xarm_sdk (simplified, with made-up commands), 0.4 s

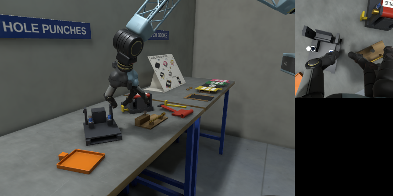R 845 166 126, 29 -32 -90, -69 -72 3, 26, tips 0 -26 176, 30 118 162, 0 23 178, -30 116 163. Base. Camera 488 941 378, 28 -92 -26, -96 -29 -1
arm.set_servo_cartesian([845.3, 165.9, 126.3, 178.2, -25.7, -43.2])
arm.set_gripper_position(144)
arm.move_thumb(0.0, -25.6, 175.8)
arm.move_index(30.3, 118.2, 162.4)
arm.move_middle(0.0, 23.5, 178.1)
arm.move_ring(-30.3, 115.7, 163.4)
base.move(0.0, 0.0, 0.0)

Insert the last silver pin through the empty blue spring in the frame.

arm.set_servo_cartesian([793.6, 111.8, 127.7, 179.2, -34.3, -28.7])
arm.set_gripper_position(149)
arm.move_thumb(0.0, -26.0, 175.8)
arm.move_index(30.3, 125.2, 156.3)
arm.move_middle(0.0, 24.0, 178.1)
arm.move_ring(-30.3, 124.8, 157.1)
